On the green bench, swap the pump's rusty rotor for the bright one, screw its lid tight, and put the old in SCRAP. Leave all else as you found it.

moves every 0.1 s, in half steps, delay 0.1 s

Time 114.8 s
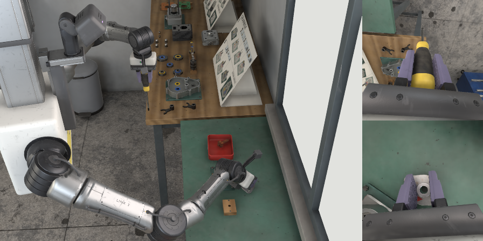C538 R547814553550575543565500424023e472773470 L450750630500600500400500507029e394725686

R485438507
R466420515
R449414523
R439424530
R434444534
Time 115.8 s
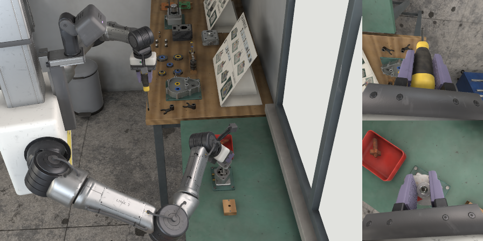C538 R525792562550575543565500424023e474770467 L450750630500600500400500507029e394725686

R498514502
R502508500
hold
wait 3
R500502500
hold
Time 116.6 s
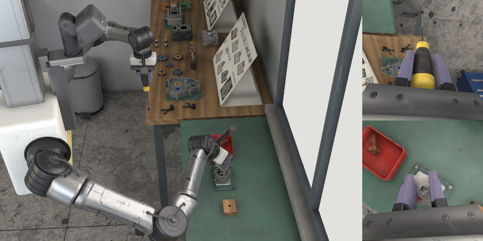C538 R525795563550575543565500424023e473772467 L450750630500600500400500507029e394725686

R498504500
R498504500
hold
R500506500
R500508500
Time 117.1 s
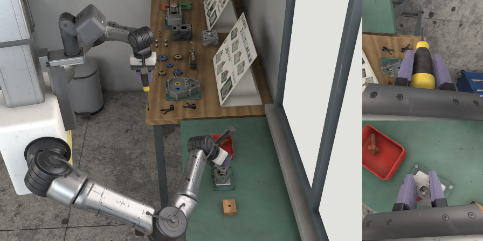C538 R524796563550575543565500424023e473772467 L450750630500600500400500507029e394725686

R500512500
R500512500
R500512500
R500510500
R500510500
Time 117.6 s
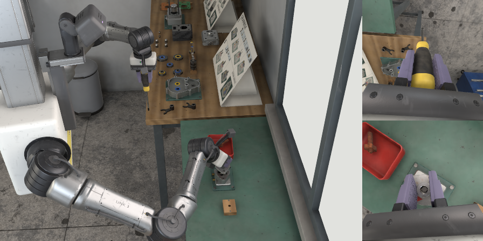C538 R524799563550575543565500424023e472773467 L450750630500600500400500507029e394725686

R500512500
R500512500
R500512500
R500510500
R500512500
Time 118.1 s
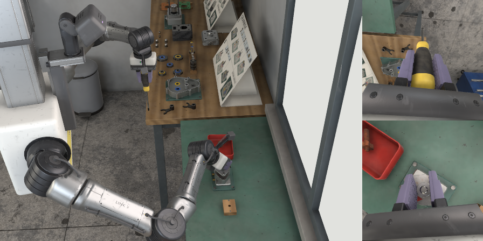C538 R524802563550575543565500424023e471774467 L450750630500600500400500507029e394725686

R500512500
R500512500
R500512500
R500512500
R500510500
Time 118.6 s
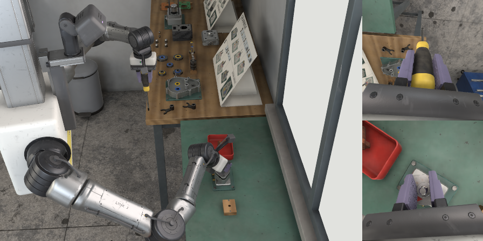C538 R525805563550575543565500424023e471776467 L450750630500600500400500507029e394725686

R500504500
R500502500
hold
hold
R500502500500500500513 L511502491500498500500
R500500500 L526504477
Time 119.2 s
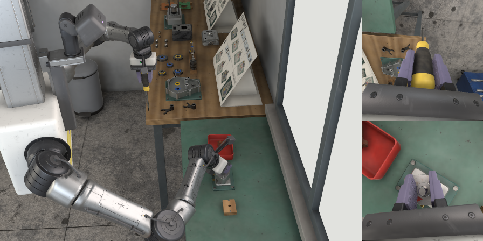C538 R524806563550575543565500424023e470776467 L450750630500600500400500507029e394725686

R498494498 L553508457500496500500
R493484493 L573512439500496500500
R487466487e499496486 L586516428500494500500e604498450
R482452480 L588516422500494500500
R473448469504496496500 L588516422500494498500
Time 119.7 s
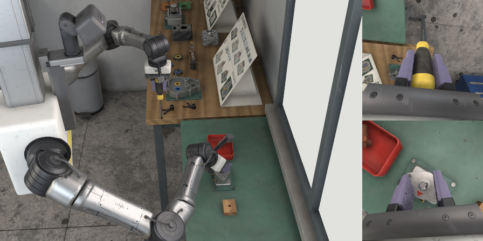C538 R522801561550575543565500424036e470775466 L466753617499600500400499503029e412725679

R468450459511490493500 L588516422500494498500
R462458442517486488500 L588518422500494498500
R456462433520482484500 L590516423500494500500
R453464429522478480500 L590516423500494500500
R453464429524478480500 L590516423500494498500
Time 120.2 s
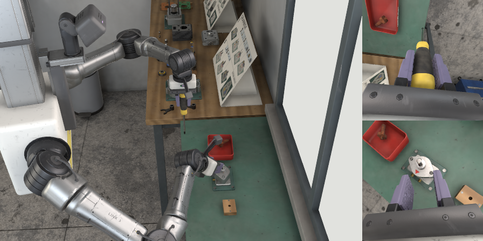C538 R513790548552564557573502432036e466773447 L489758597499600500400499497029e436726661

R457466431522480480500 L590516423500494498500e563498410
R458470437520482482500 L590516425500494498500e558494405
R471476453516486485500 L590514425500494498500
R481486470511492491500 L588516428500494498500
R491490487 L572518443498494498500
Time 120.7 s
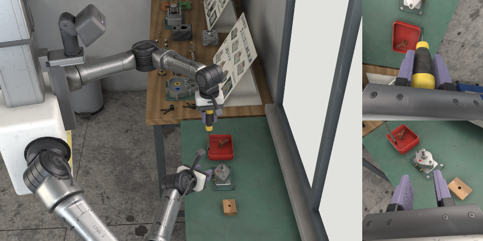C538 R503782532550544575583500445036e451768421 L514762575500600500400500491029e455726630

L554524459
L532522477500498500500
L515514489
L504506500
L502502502
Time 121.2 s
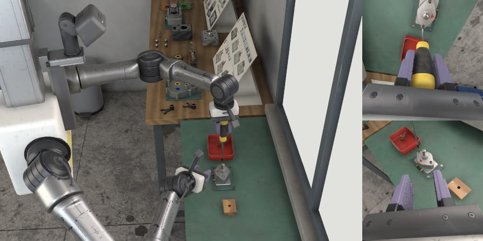C538 R502781532550543575583500445036e450768421 L522767569500600500401500489029e458728620

hold
hold
L498510500
L496518500
L496520500
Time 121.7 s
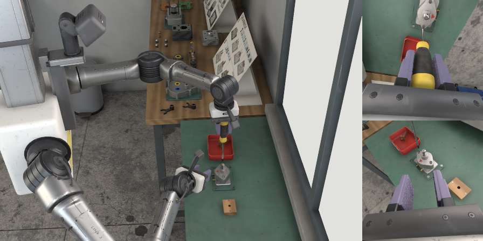C538 R502781532550543575583500445036e450768421 L522768569500600500401500489029e458728620

L498514500
L500516500
L500518500500508500500
L500514500500546498500e500504502
Re498504500 L500514500500588498500e500500504
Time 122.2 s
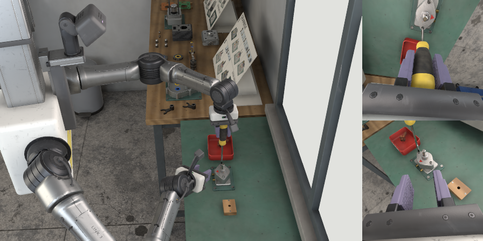C538 R503781532550543575583500445036e450768421 L521771569499600500400499501029e458731620

L500514500500612498500e500500502
L500514500500616498500e500504502
L502514498500616498500e498504502
L502514498500618498500e498504502
L502514502498618498500e497504506
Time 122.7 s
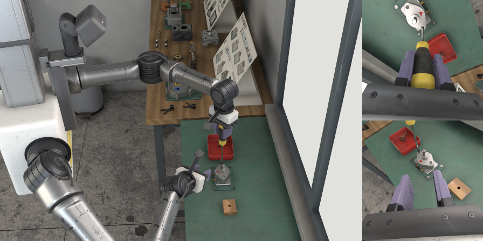C538 R502781532550543575583500445036e450769421 L521771569499600500439499579029e458729620

L498514500498618496500e499506506
L498514498500618496500e500502504
L500514498500618498500e500502500
L502514498500618500500e498504500
L498514498500618498500e498506504
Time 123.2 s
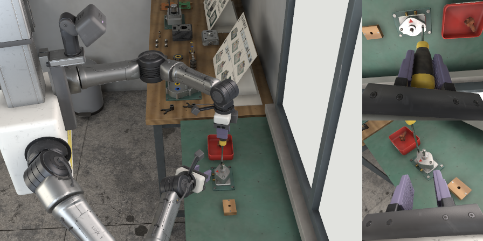C538 R503781532550543575583500445036e450769421 L522771569499600500536501593029e458729620

L496514498500618496500e502504502
L498514500500618498500e497506506
L498514500500616498500e500506502
L500514500500616498500e498508504
L500514500500618498500e498502504
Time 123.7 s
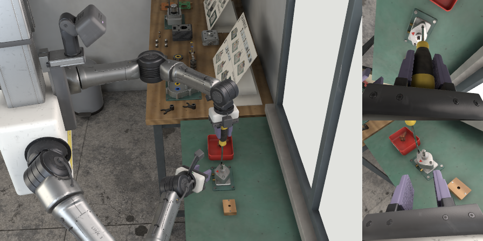C538 R503781532550543575583500445036e450768421 L521771568499600500599501517029e458729620

L500514500500618498500e498506504
L498514500500618496500e497504508
L498514500500618496500e497502508
L500514502498618496500
L500514502498618496500
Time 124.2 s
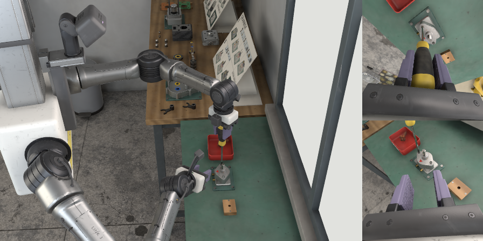C538 R502781532550543575583500445036e450769421 L521771568499600500565501424029e458728620

L500514502498618496500
L500514500500610496500
L502514498500572498500e498502502
hold
L500514500498506498500
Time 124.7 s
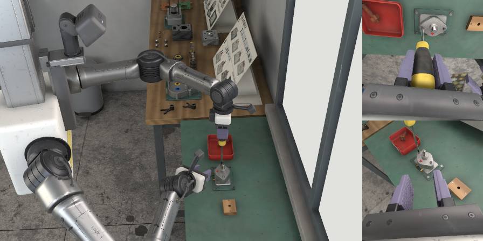C538 R502781532550543575583500445036e450768421 L521771569499600500488500401029e458728620

hold
hold
L500500500
L498488498500492498500
L498486498500454498500
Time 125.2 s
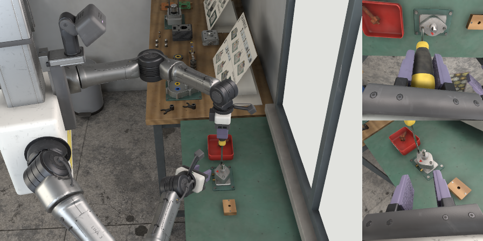C538 R502781532550543575583500445036e450768421 L521771569500600500489500401029e458727621

L502490498500412500500
L502498498500390500500e498498500
L500500498500386500500
L500500500500384500500
L500500500500384500500e500500500
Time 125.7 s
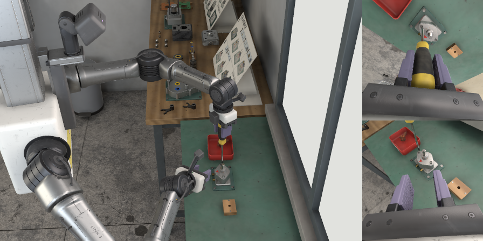C538 R502781532550543575583500445036e450768421 L521769568500600500563500423029e458727620

L502498500500384500500
Re502500500 L502498502498384500500e500496500
L500502502498384500500
L500500500500384500500
L502500500500384502500e502500496
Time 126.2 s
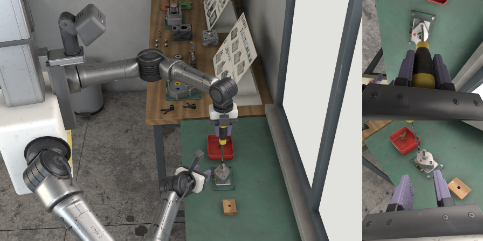C538 R502781532550543575583500445036e450768421 L521769569500600500597500525029e458728620

L504500500500384502500
L502498502500384500500
L500500502500384500500e500500504
L500500500500384500500
L500500500500384500500
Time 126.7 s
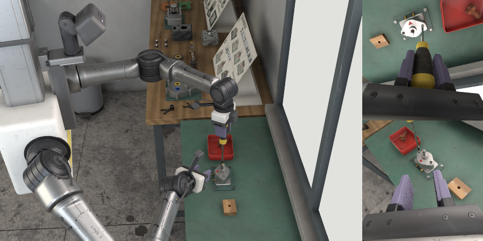C538 R502781532550543575583500445036e450768421 L521769569500600500539500592029e458728620

L500498500500384500500e500500504
L500498500500384500500
L500500500500384500500
L498500500500382500500e500500504
L498500500500384500500
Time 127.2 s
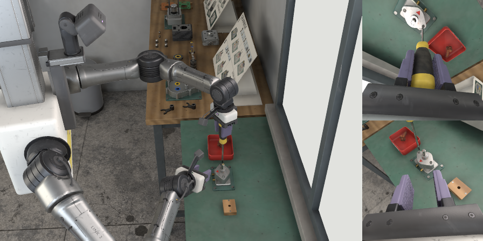C538 R502781532550543575583500445036e450768421 L521769569500600500432500574029e458728620

L500500502500384500500
L500500502498384500500e499500506
L500500500500392500500
L500498500500430500500
L500498500500470500500
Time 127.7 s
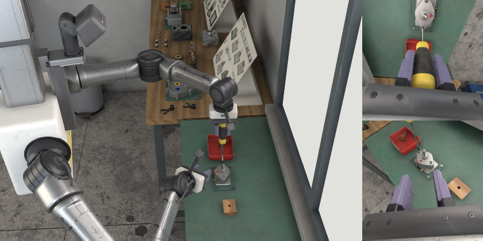C538 R502781532550543575583500445036e450768421 L521769569500600500400500495029e458728621

L500500500
hold
hold
L498502502
L496506502
L496512502
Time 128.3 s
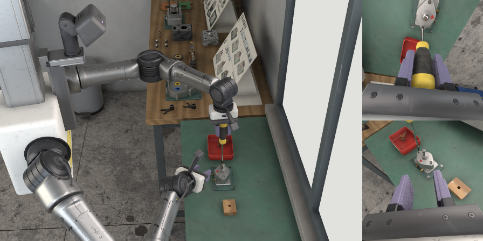C538 R502781532550543575583500445036e450768421 L521769569500600500401500489029e458728621

L498518500500506500500
L500514500500534500500
L500510502500566500500
L500510502500584500500e498498504
L500510504500584500500
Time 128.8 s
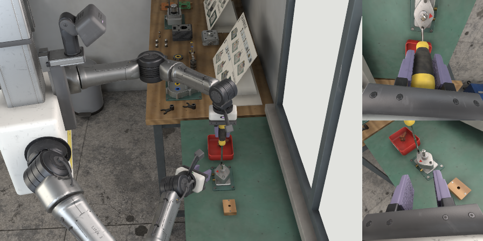C538 R502781532550543575583500445036e450768421 L521771569500600499402500520029e458729622

L500510500502564500500
L498510500502544498500
L498510500502532498500
L500510504500530500500
L502510504500530500500
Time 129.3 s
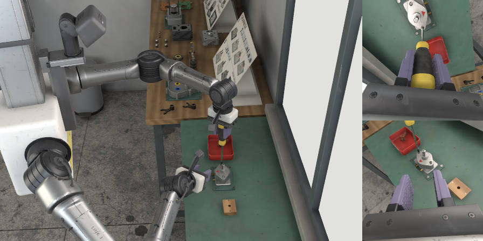C538 R502781532550543575583500445036e450768421 L521771569500600500420500560029e458729621

L498510502502534498500
L500510502502552498500
L500510502502572498500e502498498
L502510502502584498500e500494500
L502510500502588498500
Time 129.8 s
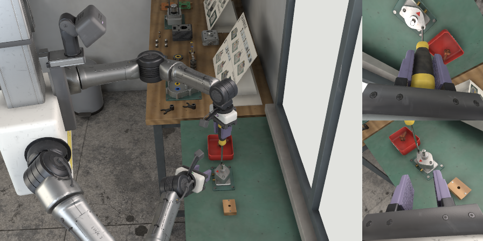C538 R502781532550543575583500445036e450768421 L521771569500600499450501587029e458729621

L502510500502588498500
L502510500502588498500
L504510502500588498500
L504508502500588498500
L500508498502588496500e502498498
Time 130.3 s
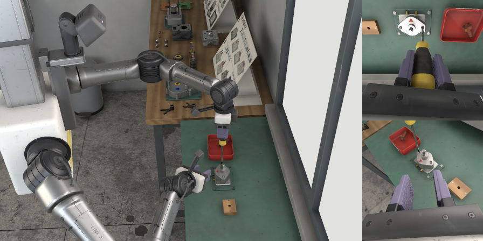C538 R502781532550543575583500445036e450768421 L521771569499600499524501597029e458729621

L500508498502588496500e500496500
L500508498502588496500e502498498
L504508500500588498500e500500500
L500508500500590496500
L500508498500590496500
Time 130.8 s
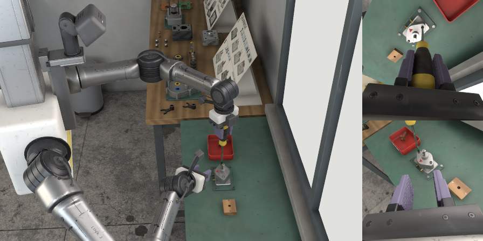C538 R502781532550543575583500445036e450768421 L522771569499600500585501553029e458728620

L500508498500588496500
L504508498500588498500
L500508498500588496500
L500508496500588496500e500498502
L500508500498588496500e499498506
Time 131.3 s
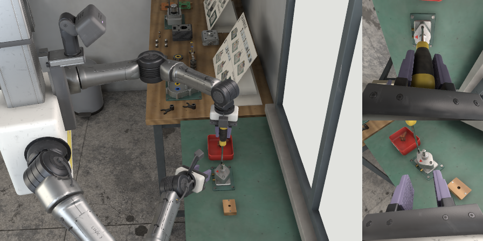C538 R502781532550543575583500445036e450768421 L521771569499600500595501470029e458728620

L502508498498588498500e500498504
L498508498498588496500
L498508496500588496500
L498508498498588496500
L500508498498588498500
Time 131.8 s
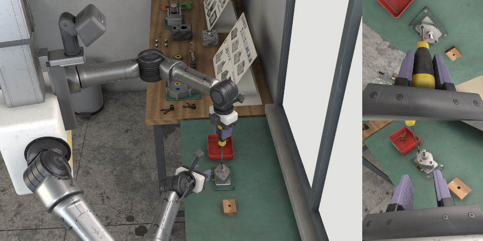C538 R502781532550543575583500445036e450768421 L521771568499600501548501412029e458728620

L500508498498590498500
L498508498498584498500e502498504
L500508498498554498500
L500508498498522498500
hold
